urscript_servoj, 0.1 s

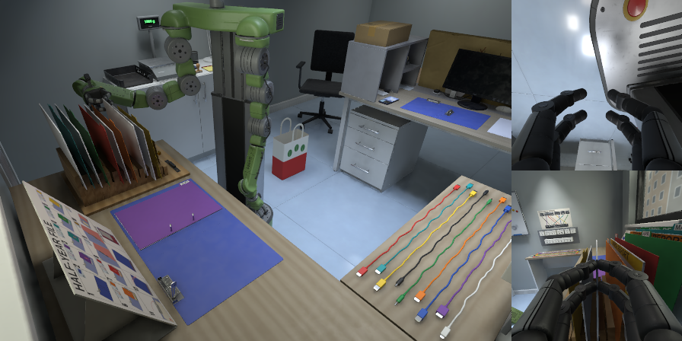R joints 40 -11 71 53 150 -138 80, 495 -235 1108, 35 94 -1, 94 -35 -6, 0, tips 18 -5 146, 18 7 146, -18 6 146, -18 -6 146. L joints 2 -25 12 44 156 58 -115, 42 225 405, -33 11 -94, -26 -97 -2, 29, tips 18 23 146, 18 -22 147, -18 -22 147, -18 22 147. Torso joints 660. Base. Camera 1228 860 1576, -73 -41 -55, -49 87 1
servoj([0.6943, -0.1960, 1.2305, 0.9325, 2.6213, -2.4161, 1.3966]) # right
rq_move(255) # right
set_thumb([0.018, -0.005, 0.146]) # right
set_index([0.018, 0.007, 0.146]) # right
set_middle([-0.018, 0.006, 0.146]) # right
set_ring([-0.018, -0.006, 0.146]) # right
servoj([0.0311, -0.4439, 0.2086, 0.7615, 2.7169, 1.0178, -2.0109]) # left
rq_move(196) # left
set_thumb([0.018, 0.023, 0.146]) # left
set_index([0.018, -0.022, 0.147]) # left
set_middle([-0.018, -0.022, 0.147]) # left
set_ring([-0.018, 0.022, 0.147]) # left
set_torso([0.660])
set_base([0.000, 0.000, 0.0000])

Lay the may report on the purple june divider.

servoj([0.6822, -0.1517, 1.2745, 0.9426, 2.6232, -2.3375, 1.4548]) # right
set_thumb([0.018, 0.022, 0.129]) # right
set_index([0.018, -0.031, 0.119]) # right
set_middle([-0.018, -0.030, 0.119]) # right
set_ring([-0.018, 0.031, 0.119]) # right
servoj([0.0320, -0.4434, 0.2082, 0.7609, 2.7166, 1.0171, -2.0114]) # left
set_thumb([0.018, 0.023, 0.147]) # left
set_index([0.018, -0.023, 0.147]) # left
set_middle([-0.018, -0.023, 0.147]) # left
set_ring([-0.018, 0.023, 0.147]) # left
set_base([0.000, 0.000, -0.0001])
